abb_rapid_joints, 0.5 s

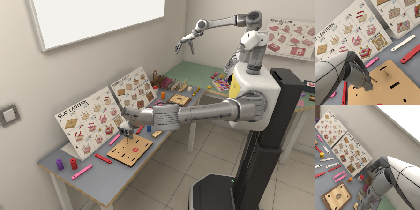R joints 41 141 -56 110 -39 41 160, 413 -534 1217, 0 0 -100, 100 0 0, 104, tips 9 -10 133, 25 112 135, 7 113 135, -11 113 131. L joints 86 46 -101 82 -117 31 -125, 708 103 869, 4 -3 -100, -93 36 -5, 0, tips 18 -43 122, 19 -60 123, 7 -48 68, -12 -44 64. Torso joints 728. Base. Camera 384 1064 1720, 12 -84 -52, -99 -16 2
T_ROB_R: MoveAbsJ [41.1,141.0,-56.4,110.2,-39.2,40.7,159.6], vmax, fine, tool0;
T_ROB_R: g_MoveTo 103.7;
T_ROB_R: Set_thumb [8.8,-9.9,133.1];
T_ROB_R: Set_index [24.9,112.2,134.9];
T_ROB_R: Set_middle [6.5,112.7,135.3];
T_ROB_R: Set_ring [-11.4,113.1,131.4];
T_ROB_L: MoveAbsJ [85.6,45.8,-101.2,82.3,-116.8,31.4,-125.0], vmax, fine, tool0;
T_ROB_L: g_MoveTo 0.0;
T_ROB_L: Set_thumb [18.3,-42.5,122.1];
T_ROB_L: Set_index [19.2,-59.7,123.2];
T_ROB_L: Set_middle [7.2,-48.1,67.8];
T_ROB_L: Set_ring [-11.7,-44.0,64.4];
Set_torso [727.7];
Set_base [0.0,0.0,0.0];

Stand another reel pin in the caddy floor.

T_ROB_R: MoveAbsJ [41.1,141.0,-56.4,110.2,-39.2,40.8,159.6], vmax, fine, tool0;
T_ROB_L: MoveAbsJ [83.9,44.9,-100.9,81.3,-119.0,30.4,-123.7], vmax, fine, tool0;
T_ROB_L: Set_thumb [18.3,-49.3,119.8];
T_ROB_L: Set_index [20.4,-53.3,119.6];
T_ROB_L: Set_middle [7.2,-47.9,68.2];
T_ROB_L: Set_ring [-11.7,-43.9,64.5];
Set_base [0.0,0.2,0.0];
